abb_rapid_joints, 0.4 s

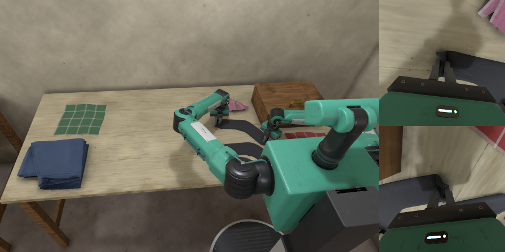R joints 68 32 -90 103 -112 83 -47, 523 -100 14, 0 0 -100, -87 -49 0, 17. L joints 77 24 -97 68 -96 74 -140, 701 157 14, 0 -1 -100, -9 -100 1, 14. Torso joints 631. Base. Camera -359 505 1169, 67 -11 -74, -13 -99 3
T_ROB_R: MoveAbsJ [67.8,32.0,-90.5,103.4,-111.6,82.6,-46.5], vmax, fine, tool0;
T_ROB_R: g_MoveTo 16.7;
T_ROB_L: MoveAbsJ [77.1,24.5,-96.8,68.0,-96.3,73.8,-139.9], vmax, fine, tool0;
T_ROB_L: g_MoveTo 14.0;
Set_torso [631.1];
Set_base [0.0,0.0,0.0];

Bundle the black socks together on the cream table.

T_ROB_R: MoveAbsJ [67.7,31.5,-90.5,102.4,-111.5,82.4,-47.0], vmax, fine, tool0;
T_ROB_R: g_MoveTo 6.3;
T_ROB_L: MoveAbsJ [77.0,23.9,-96.9,67.5,-96.2,74.0,-139.8], vmax, fine, tool0;
T_ROB_L: g_MoveTo 5.2;
